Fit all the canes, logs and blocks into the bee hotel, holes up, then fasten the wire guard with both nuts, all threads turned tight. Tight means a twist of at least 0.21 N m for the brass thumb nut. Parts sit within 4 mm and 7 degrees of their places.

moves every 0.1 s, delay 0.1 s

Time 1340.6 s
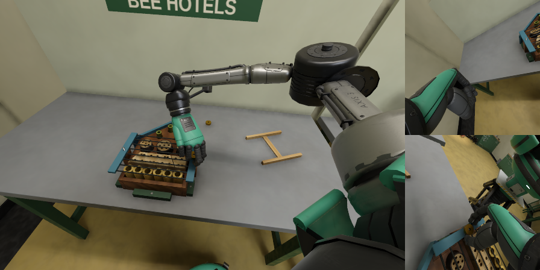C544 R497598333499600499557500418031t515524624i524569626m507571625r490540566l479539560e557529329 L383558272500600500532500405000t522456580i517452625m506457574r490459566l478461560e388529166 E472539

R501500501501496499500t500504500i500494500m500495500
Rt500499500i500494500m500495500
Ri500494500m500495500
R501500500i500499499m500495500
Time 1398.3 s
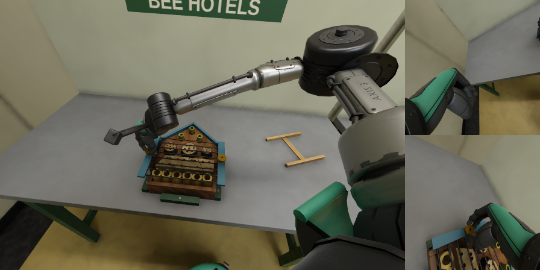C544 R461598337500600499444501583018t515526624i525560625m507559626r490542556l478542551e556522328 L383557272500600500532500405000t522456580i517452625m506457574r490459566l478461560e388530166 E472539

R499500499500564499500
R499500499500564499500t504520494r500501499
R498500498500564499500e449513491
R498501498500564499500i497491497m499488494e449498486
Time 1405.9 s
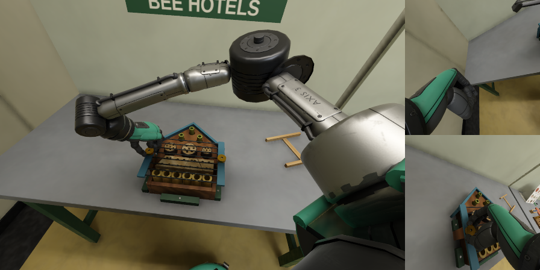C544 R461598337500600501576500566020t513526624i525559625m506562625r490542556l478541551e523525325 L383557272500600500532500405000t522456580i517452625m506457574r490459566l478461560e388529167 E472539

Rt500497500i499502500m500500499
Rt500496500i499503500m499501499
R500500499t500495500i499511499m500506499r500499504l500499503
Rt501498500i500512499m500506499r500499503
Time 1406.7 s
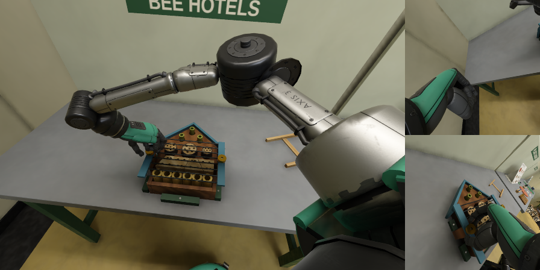C544 R461598337500600500587500549034t515523624i524573625m506571625r490540562l478540556e520526324 L383557272500600500532500405000t522456580i517452625m506457574r490459566l478461560e388530167 E472539

R500499500500462500500r500500502e517484505
R501499500500445500500
R502499500501440500500r500500502l501500501
R501499499501440500500e543483507
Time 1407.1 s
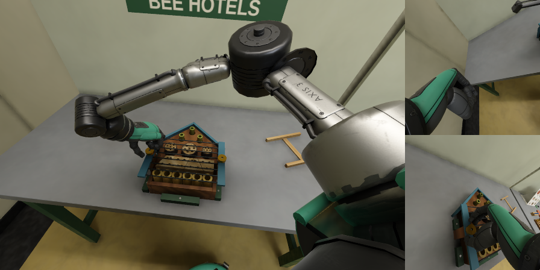C544 R461598337500600500558500582035t515522624i524572625m506572625r490540565l478540558e526521325 L383557272500600500532500405000t522456580i517452625m506457574r490459566l478461560e388529167 E472539

R500500499501440500500l500500501
R500499499500439500500e552489504
R501501500500439500500
R500499500500454501500
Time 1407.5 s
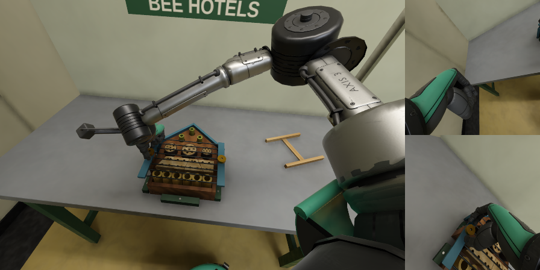C544 R461599337501600500476500597035t515522624i524572625m506572625r490540566l478539559e544516328 L382558272500600500532500405000t522456580i517452625m506457574r490459566l478461560e388530167 E472539

R500498501500478501500
hold
R500500500500500500500
hold
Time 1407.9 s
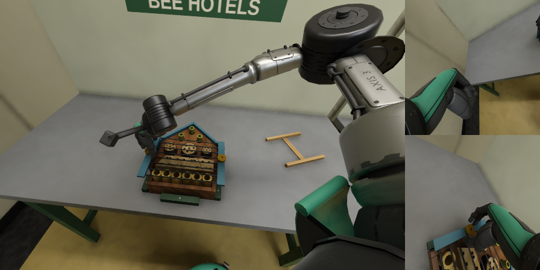C544 R461598336500600500439500579035t515522624i524572625m506572625r490540566l478539559e555516327 L383557272500600500532500405000t522456580i517452625m506457574r490459566l478461560e388529166 E472539

hold
hold
R500500500t500503500i500499500m500499500
R500500499t501509498i499496499m500496499r500500498l501500499
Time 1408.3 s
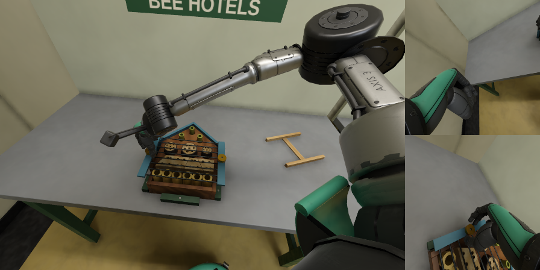C544 R461598336500600500439500579035t515522624i524572625m506572625r490540566l478539559e555516328 L383557272500600500532500405000t522456580i517452625m506457574r490459566l478461560e388529166 E472539

Rt500504500i500496500m500496500r499500500l501500500
Rt500503500m500496500
Rt499496501i500497501m500496501r500500501
Ri500496500m500496500
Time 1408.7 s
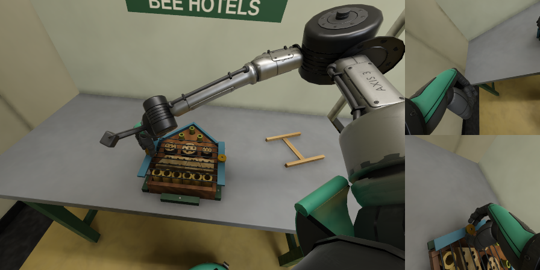C544 R461598336500600500439500579026t515527624i524568625m506568625r490540566l479539559e555516328 L383557272500600500532500405000t522456580i517452625m506457574r490459566l478461560e388529167 E472539

Rt500497500i500495500m500495500
Ri500495500m500495500
Ri500495500m500501500
R501500499t500506499i500498499m500497499
Rt501518495i499493497m500492496r500500498l500500498
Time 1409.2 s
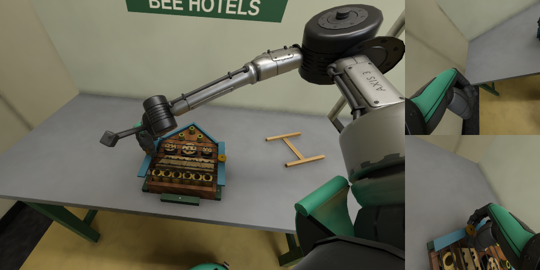C544 R461598336500600500439500579025t515524624i524562626m506565626r490540566l479539559e555516328 L383557272500600500532500405000t522456580i517452625m506457574r490459566l478461560e388529166 E472539

Rt503530490i498487495m499485494r500500497
Rt503531488i497484494m499483492l500500497
Rt503530488i497483494m499482492r500500497
Rt503530488r500500497l501501498
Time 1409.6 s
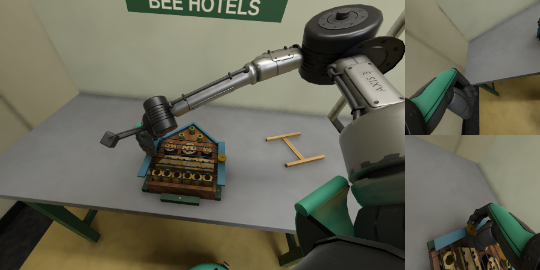C544 R461598336500600500439500579018t515530623i524562625m505564625r490540563l479540557e555516328 L383557272500600500532500405000t522456580i517452625m506457574r490459566l478461560e388529167 E472539

Rr500500497l501501498
Rr500500497l501501498
hold
R500500500500502500500t503531487r500501497l500500498
R501500500500510500500e492497500
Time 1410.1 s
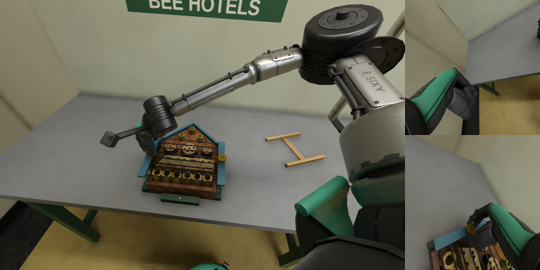C544 R461598336500600500439500579017t515530624i524561625m505563625r490540559l479541554e555516328 L383557272500600500532500405000t522456580i517452625m506457574r490459566l478461560e388529167 E472539

R501500500500519500500l500500498
R501500500500525500500
R500500500500527500500r499501499l500501499
R501500500500526500500t503523491i497487495m501487494l500501499e477501500
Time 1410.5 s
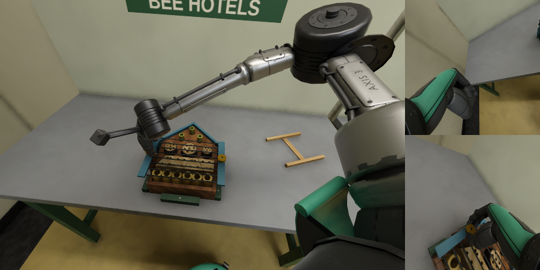C544 R462598336500600500458500591017t514530623i525561625m505562625r490541557l479541552e550516328 L383557272500600500532500405000t522456580i517452625m506457574r490459566l478461560e388529167 E472539

R501500500500526500500t503521493i497489496m501488495
R501500500499526500500i497488496r500501499
R501500500499525500500t504521493e477503498
R501500499500519500500t505523492i497488495m500487494r500502499
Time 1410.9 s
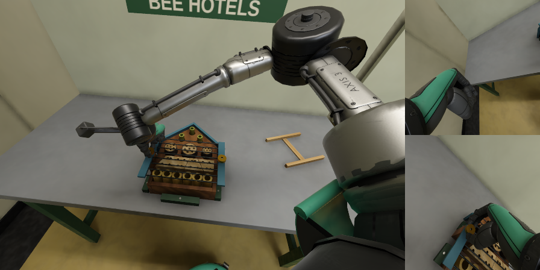C544 R461598337499600500494500600018t513529623i525561625m506563625r490542556l478542551e541518328 L383557272500600500532500405000t522456580i517452625m506457574r490459566l478461560e388530167 E472539

R501500499500513499500t506526490i497486494m500485493
R502500499500509499500t506529488i496484493m499483492r500501500
R502500499500508500500t507531487
R502500499499508500500
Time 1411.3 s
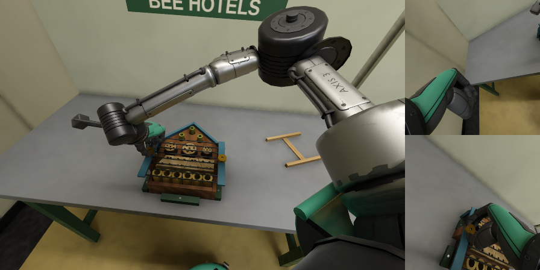C544 R462598336500600500515500599017t513530623i525560625m506563625r490543556l478542551e536518327 L383557272500600500532499405000t522456580i517452625m506457574r490459566l478461560e388529166 E472539

R502500499499508500500m500483492
R502500499500508500500
R502500499500508500500
R502500499500508500500
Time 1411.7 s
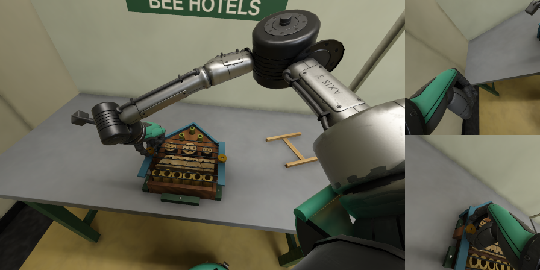C544 R462598336500600500526500596017t513530623i524561625m505563625r490543556l478542551e533519327 L383557272500600500532500405000t522456580i517452625m506457574r490459566l478461560e388529166 E472539

R502500499499508500500
R502500499499508500500
R502500499500508500500t509530487i496483493
R502500499500508499500
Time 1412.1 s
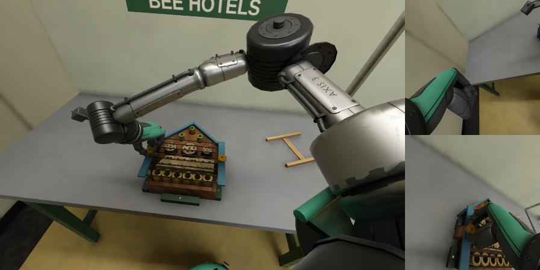C544 R461598336499600500537500593017t512530623i524561625m505563625r490543556l478542551e531520326 L383557272500600500532499405000t522456580i517452625m506457574r490459566l478461560e388529166 E472539

R503500499499509500500
R503500499499509500500
R502500499500508500500e493500498
R502500498500508500500
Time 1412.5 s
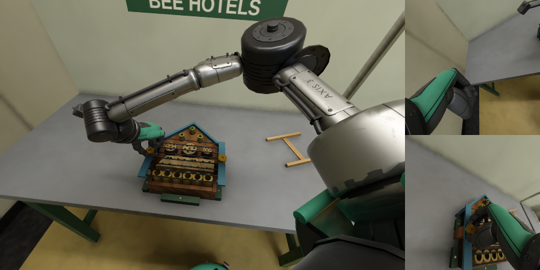C544 R462598337500600500547500588017t512530623i524561625m505563625r490543556l478542551e529521326 L383557272500600500532499405000t522456580i517452625m506457574r490459566l478461560e388529166 E472539

R502500498499508500500
R502500498499509500500t510531487
R502500498499509500500
R502500498500509500500
